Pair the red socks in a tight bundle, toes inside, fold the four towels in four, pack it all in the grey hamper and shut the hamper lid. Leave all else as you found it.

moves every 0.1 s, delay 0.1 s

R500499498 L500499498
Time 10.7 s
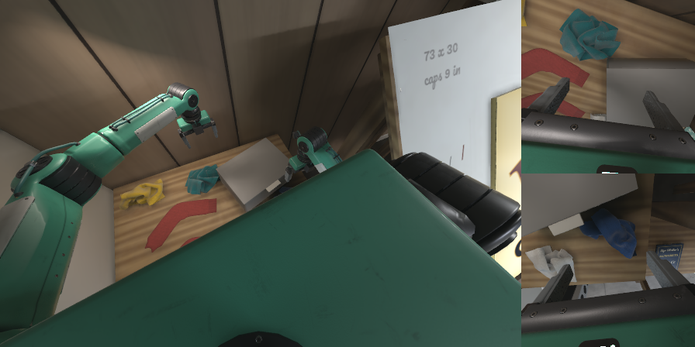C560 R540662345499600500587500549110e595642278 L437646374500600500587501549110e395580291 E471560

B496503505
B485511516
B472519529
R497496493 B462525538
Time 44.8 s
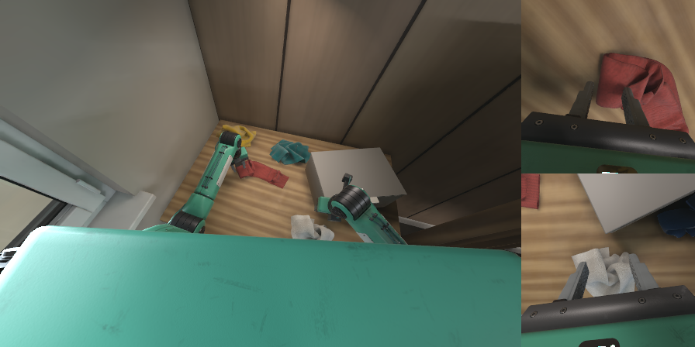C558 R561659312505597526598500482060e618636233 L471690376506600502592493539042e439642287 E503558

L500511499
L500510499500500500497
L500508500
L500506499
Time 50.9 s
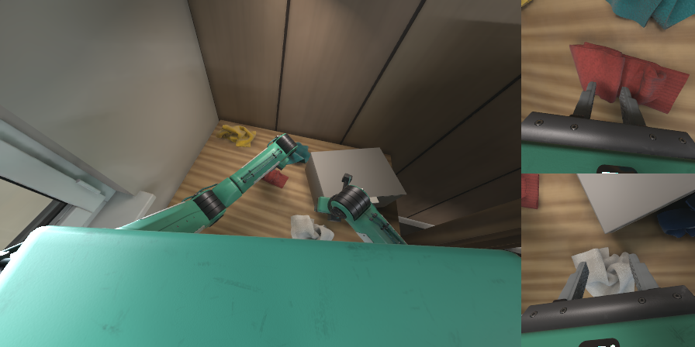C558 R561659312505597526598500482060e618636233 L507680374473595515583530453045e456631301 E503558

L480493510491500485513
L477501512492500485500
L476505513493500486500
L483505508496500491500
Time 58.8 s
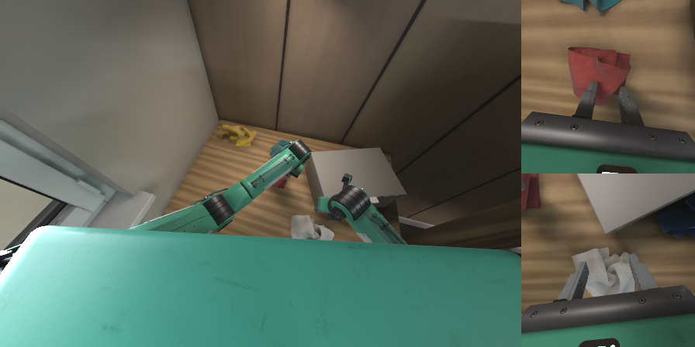C558 R561659312505597526598500482060e617636233 L526681362484598509586518452032e463632298 E503558

L478475510495492489500
L473477512495492489504
L469482513496492492500
L467486513497491494503
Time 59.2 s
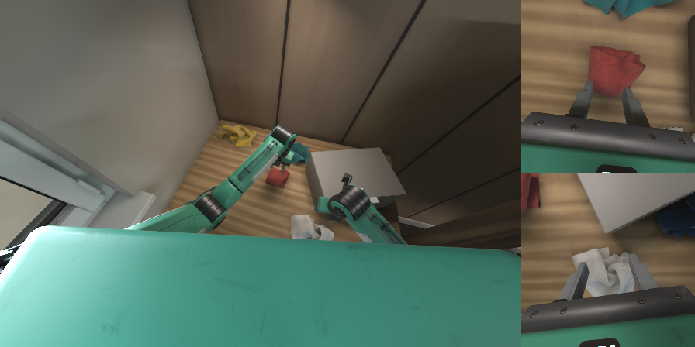C558 R561659312505597526598500482060e618636233 L517672367499600501592501462043e457633298 E503558

L463490514498490495500
L459492515499490496504
L455494516499490496500
L455496516499490496500
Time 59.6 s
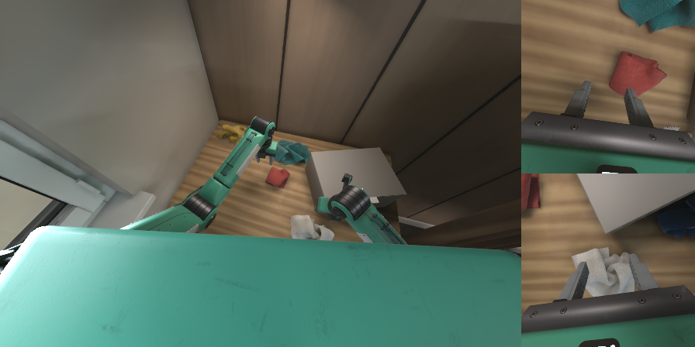C558 R561659312505597526598500482060e618636233 L502668373506600499597494475050e448634299 E503558

L469498510
hold
L499499499
hold
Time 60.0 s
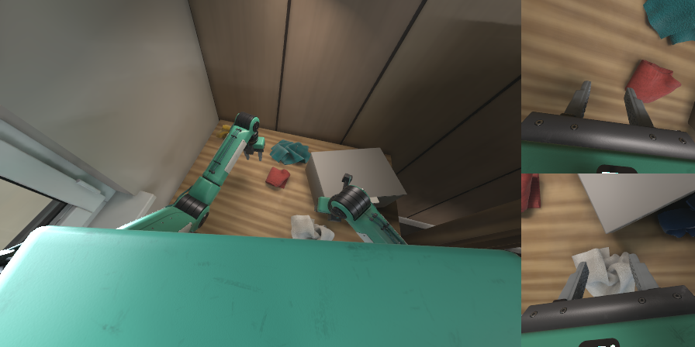C558 R561659312505597526598500482060e618636233 L492668377509600498598491482050e442635299 E503558

hold
hold
R500500487498506501497 L509501496500502501497
R501501475496512503500 L520503493501505502495
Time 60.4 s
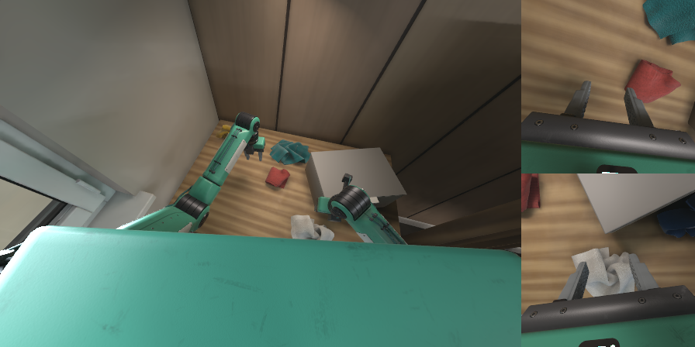C558 R561659312505597525598500481060e618636233 L492668377509600498598491482050e442635299 E503558

R502502469495515504500 L525504490501507502500
R502503470494515504500 L523505490501507502500
R500505471494515503500 L522506491501507501494
R500507471494515503497 L521508492501507501496
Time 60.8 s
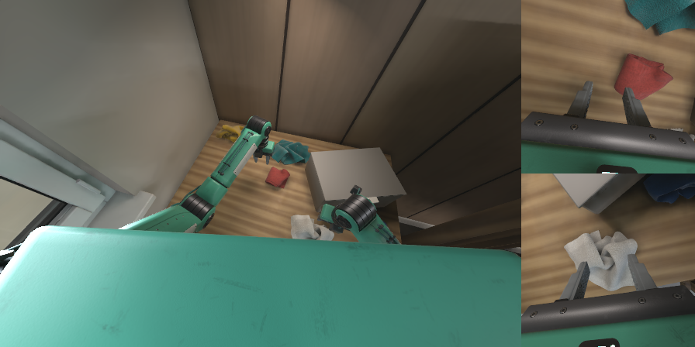C558 R562660300503599517592503461057e615636223 L502670373505600499596495472043e447634299 E503558

R499508472495515503500 L520509492501507502500
R499509471495515503500 L520509491501507502500
R499514470495515502500 L520511491501507501500
R498518470496515501497 L520513491500507501500
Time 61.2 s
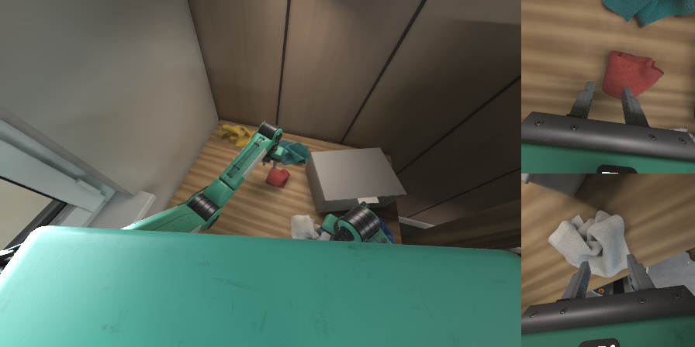C558 R563664288502600509581503442054e611636211 L511674370502600500593498463041e451634299 E503558

R497522471496515501500 L518515491500506501500
R498523474496515501500 L515515493501506501500
R498522478496514501500 L511516494501506501500
R499520483497512501497 L506515497500505501500
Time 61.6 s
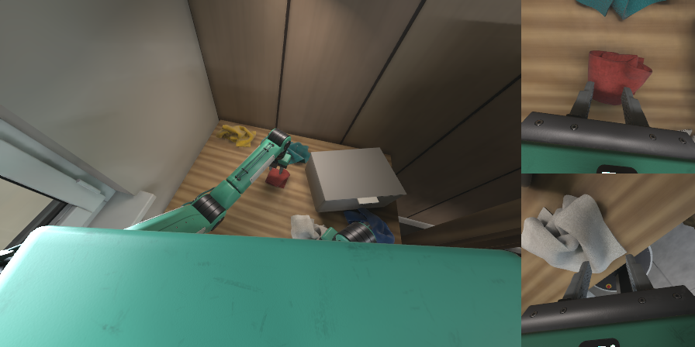C558 R562673277501600502567501426051e606633197 L518681368501600500589499454041e456633299 E503558

R498518487499508501500 L502514498
R499517490500506500500e497495488 L501513499
R499516491500505500500 L500513498
R499515492500504500500 L500512499
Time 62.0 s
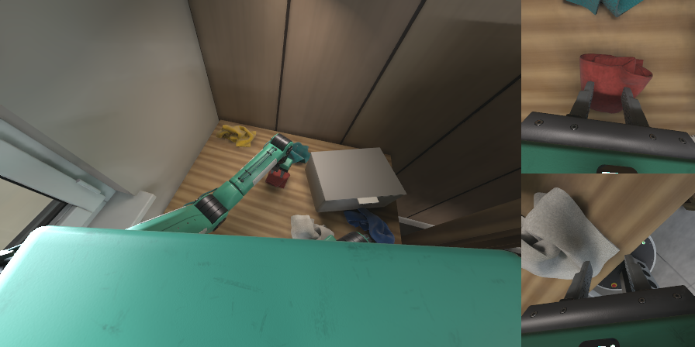C558 R562681273500600500557500418048e602631189 L520687367500600500587500451041e457633298 E503558

R499514494500504500500 L499512499501500500497
R499512496500504500497 L499511499
R499508497 L499507498
L499502499
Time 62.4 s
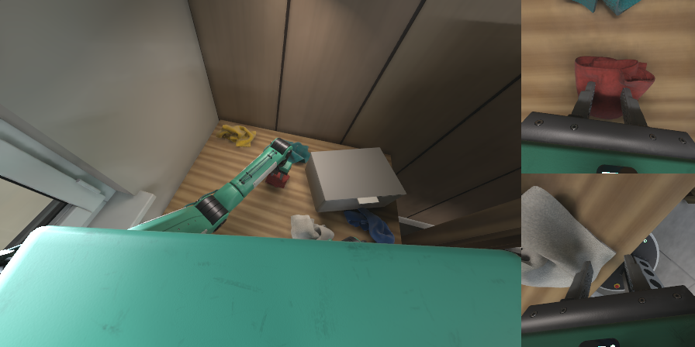C558 R562687271500600500553500415045e600630186 L520692367500600500587500451038e458634298 E503558

hold
hold
L499500499500500500503
hold
L499500499500500500497
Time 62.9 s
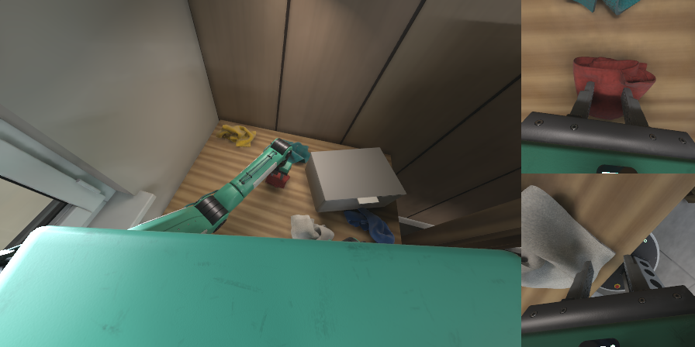C558 R562687270500600500553500415045e600630185 L520692367500600500587500451041e458634297 E503558

hold
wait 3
R498499500
L499500500500500500503
hold
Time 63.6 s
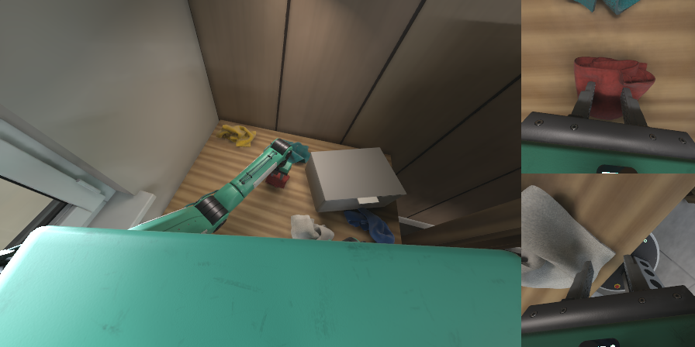C558 R562687271500600500553500415045e600630186 L520692367500600500587500451038e458634297 E503558

L499499499500500499497
hold
L499500499500500500500
hold
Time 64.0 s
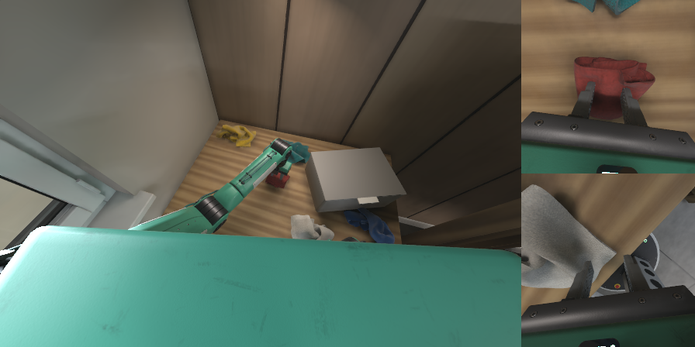C558 R562687271500600500553500415045e599630186 L520692367500600500587500451038e458634297 E503558

hold
hold
L500501498500500500503
L502503497500501500500
